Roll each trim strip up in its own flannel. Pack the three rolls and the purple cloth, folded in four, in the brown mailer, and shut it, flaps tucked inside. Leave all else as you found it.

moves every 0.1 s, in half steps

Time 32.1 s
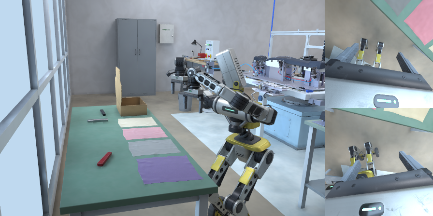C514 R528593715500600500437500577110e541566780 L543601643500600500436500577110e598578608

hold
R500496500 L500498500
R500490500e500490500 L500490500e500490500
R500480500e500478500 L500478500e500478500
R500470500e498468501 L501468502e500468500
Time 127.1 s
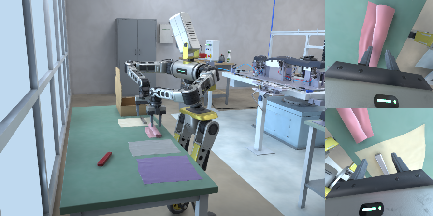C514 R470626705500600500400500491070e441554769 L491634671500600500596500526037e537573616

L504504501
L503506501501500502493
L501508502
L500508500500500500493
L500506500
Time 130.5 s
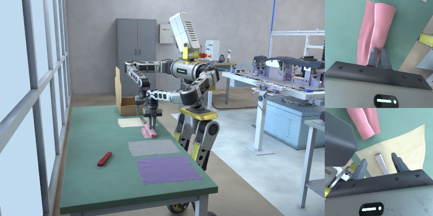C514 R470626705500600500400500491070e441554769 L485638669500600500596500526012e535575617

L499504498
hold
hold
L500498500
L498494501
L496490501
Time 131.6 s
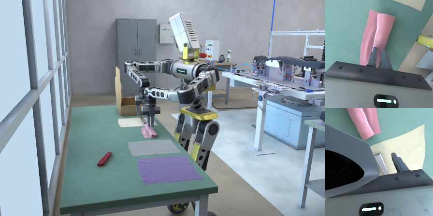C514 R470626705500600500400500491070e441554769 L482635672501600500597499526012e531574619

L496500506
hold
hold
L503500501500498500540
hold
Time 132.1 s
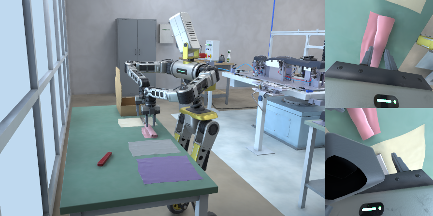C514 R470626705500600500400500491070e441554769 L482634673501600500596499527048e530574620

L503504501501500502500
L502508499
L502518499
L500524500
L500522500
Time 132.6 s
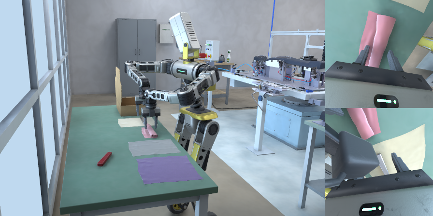C514 R470626705500600500400500491070e441554769 L482638673500600500596500527052e531576620

L500518500
L501516502
L501512502
L500506500
hold
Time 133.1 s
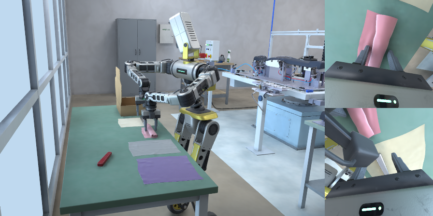C514 R470626705500600500400500491070e441554769 L483642673500600500596500527052e531577620

hold
L500500500500500500493
hold
L500500500500500500493
L500500500500500500493
hold
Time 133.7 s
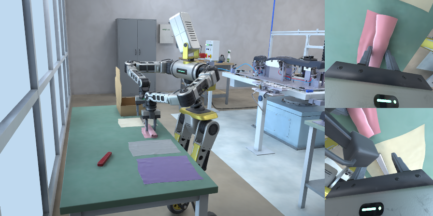C514 R470626705500600500400500491070e441554769 L483642673500600500596500527038e531577620

L500500500500500500493
hold
L499500498500500500493
hold
L500502500
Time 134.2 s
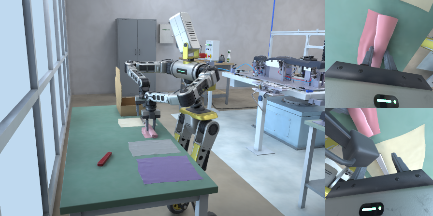C514 R470626705500600500400500491070e441554769 L482641673500600500596500527030e532577620

hold
L500500500500500500493
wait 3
R501496502497504497493 L500480500
R501492504492508494500 L500458500
R503488508487512492500 L501442502502496499500
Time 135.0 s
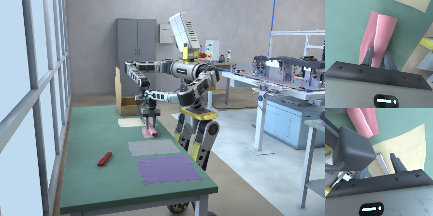C514 R470626705502600498400502494063e441554771 L482637673500600500596500527030e531575620

R503486509484516491497 L501438502504492499500
R503484508483518489500 L501446502510484499500
R502484506483518489500 L499458504514478497500
R502484506483518489500 L499466503516474499500
R502482506482518489500 L500470500516474499500
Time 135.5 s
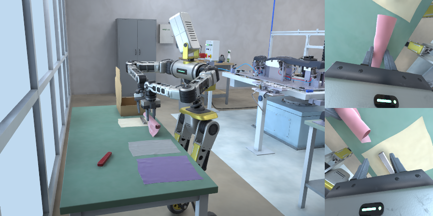C514 R471621707510598481401512509060e442555785 L482624673500600510591496542030e534571617

R504482505482518489500 L500472500518474498500
R505484502483518489500 L500474500518474498500
R504484501483518489500 L498478501516474499500
R503484501482518489500 L498480501516474499500e523496486
R503484501482518489500 L498482501516474499500
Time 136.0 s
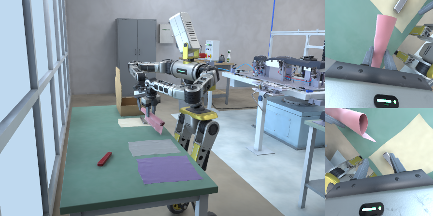C514 R472617708515592463406524522060e446557798 L482617673497597526578486561030e539571613

R504484501483518487500 L497482499516474499500
R504484499483518487500 L499484498516474499500
R504484499482518489500 L498484501518474498500
R506486498482518489500 L498484501520476495500
R504486499483518489500 L499484503520480495500
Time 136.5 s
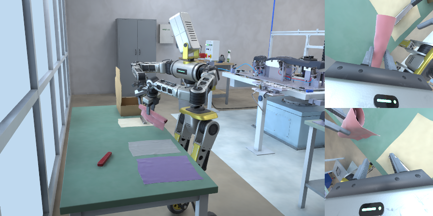C514 R473612708517582446414539532060e450559808 L482613673491591540561473575030e546572611

R505486496484514484500 L501484502523484492500
R505486496485510482500 L499484504526488491500
R507486496485510480500 L499484504528488490500
R507484496484508478500 L499484504528488490500
R509484495484508478500 L501484504526490489500
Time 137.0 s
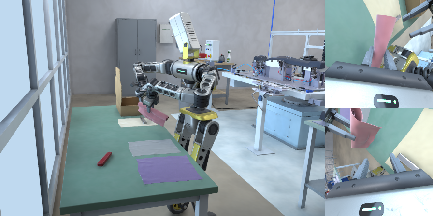C514 R475608707523570433426558534060e455560815 L482608674492580559548451573030e550575610

R508486493485508480500 L501484504526490489500
R510486492487508479500 L499484504528488490500
R510486492486508477500 L499484504528488490500
R509486490484508478500 L499482503526490489500
R507486489484508478500 L499484503526490489500
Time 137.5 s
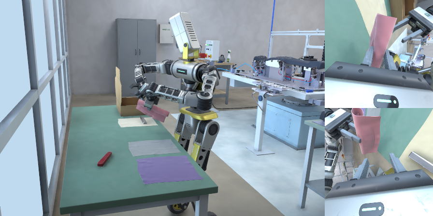C514 R477604705530554422442576530060e458562819 L482604675492564577535430562029e554579610

R509486489486508477500 L499484503528488490500
R511486488487508479500 L501484502528488490500
R511484488485508480500 L499484503528490488500
R510484486484508478500 L499486503528490488500e513510502
R508486487484508478500 L499486503526490491500
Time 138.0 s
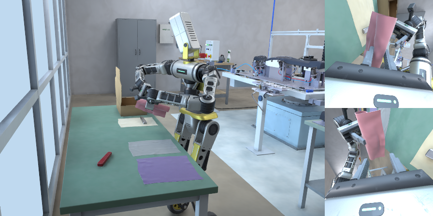C514 R480600702533536413461589523060e459565820 L481600676489543590522413544029e558583611

R509486484484508478500 L499488503526488491500
R509488484484508478500 L499488503528488490500
R509488484487508479500 L498488501528488488500
R511488483487508479500 L498488501528490488500
R511486482484508478500 L498488501528490490500
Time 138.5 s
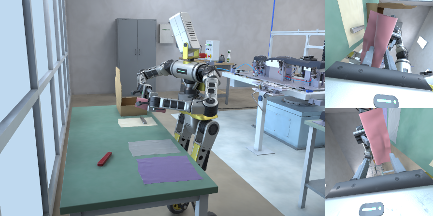C514 R482597697532517407481598512060e463577820 L481596676482520596509403522029e562588612

R509488482484510478500 L496490501526488491500
R509488482487510479500 L496492499526490489500
R509490484488506483500 L498494501522492490500
R506494487492504488500 L500496500515494495500
R502498495496502493500 L500498500508496497500
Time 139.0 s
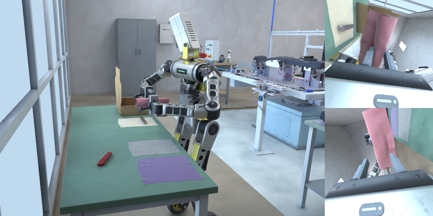C514 R484594693527501404499600501060e470592818 L480594676474501597500400501029e566592615

R501498497
R500500500
hold
R502500499500500500493
R502500493
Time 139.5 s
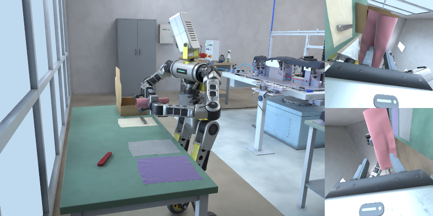C514 R485594693527500404500600500053e471593818 L480594676474500596500400500029e566593615

R504500486e494508487
R506502479500502500497e490512478
R507500472e484510472
R509500470e478506467
R508500468e476502466
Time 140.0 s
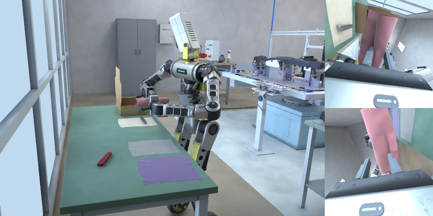C514 R486594687526500403500600500050e467595812 L480594676474500597500400500029e566593615

R509500470e471496465
R509500470
R509500470
R509500470
R506502475
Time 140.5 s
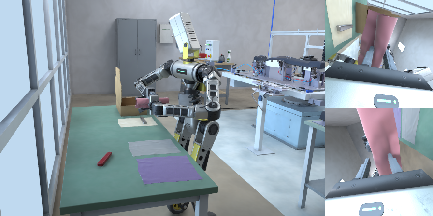C514 R489594678526500403500600500050e456589801 L480594676474500597500400500029e566593615

R504502482
hold
hold
hold
hold
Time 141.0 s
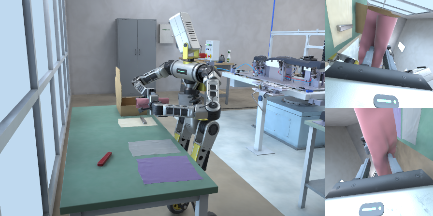C514 R489594676526500403500600500050e454587797 L480594676474500597500400500029e566593615

hold
hold
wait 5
R500500500500500500493
hold
R500500500500500500493
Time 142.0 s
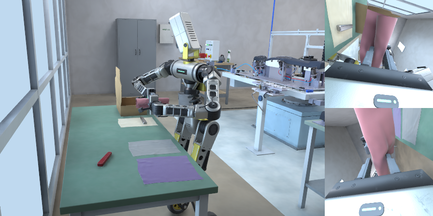C514 R489594676526500403500600500036e454587797 L480594676474500597500400500029e566593615

hold
R500500500500500500493
hold
R500500500500500500493
hold
R500500500500500500493
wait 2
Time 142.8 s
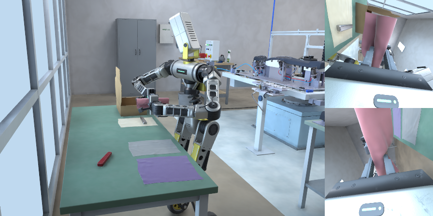C514 R489594676526500403500600500028e454587797 L480594676474500597500400500029e566593615

L500500500500500500517
hold
hold
hold
hold
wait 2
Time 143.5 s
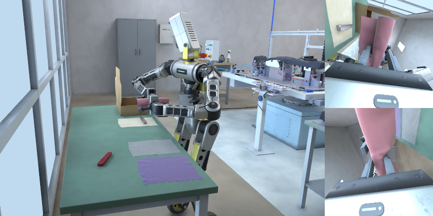C514 R489594676526500403500600500028e454587797 L480594676474500597500400500046e566593615

L503500490e506506504
L507500478e510508505
L511500464e514506504
L512500454
L512500449501500502500
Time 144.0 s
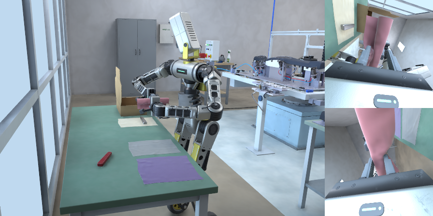C514 R489594676526500403500600500028e454587797 L483594668474500596500400500046e569594615

L513498451
L512500460
L507500472
L504500486
hold
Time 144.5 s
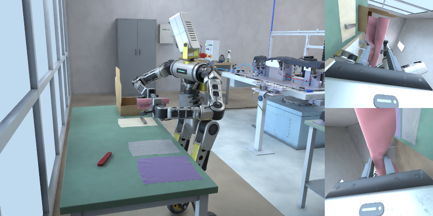C514 R489594676526500403500600500028e454587797 L485594660474500596500400500046e571592614

hold
hold
L501502496494500502500
L503502490487502505500
L507504483480504509500
L508506480476504510500
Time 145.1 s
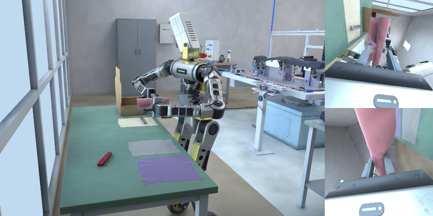C514 R489594676526500403500600500028e454587797 L486595657475509596505401511046e571590613

L509508478472504512500
L509508478473506514500
L509508478473506514500
L507508478472506512500
L508506480472506512500
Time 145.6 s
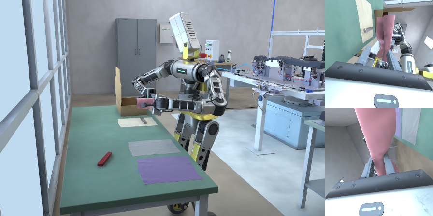C514 R489594676526500403500600500028e454587797 L488597651478531592518408535046e572585610

L509508482472504512500
L507508485472504512500
L507508485472506512500
L508508487474510511500
L509508489476514510500
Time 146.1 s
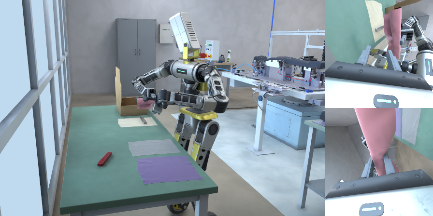C514 R489594676526500403500600500028e454587797 L490599647479551583530422555046e573581609

L509508490476516510500
L511510490477518508500
L513510489477520506500
L511510490477520508500
L512510492477520508500
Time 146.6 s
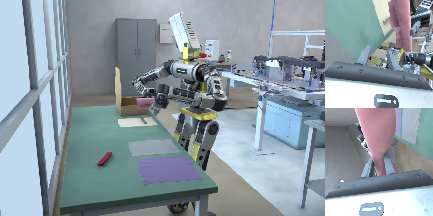C514 R489594676526500403500600500028e454587797 L493602645488567573546438564046e571579608

L514512493477520508500
L516512492477520508500
L516514490477518508500
L516514490477518506500
L516514492477520506500
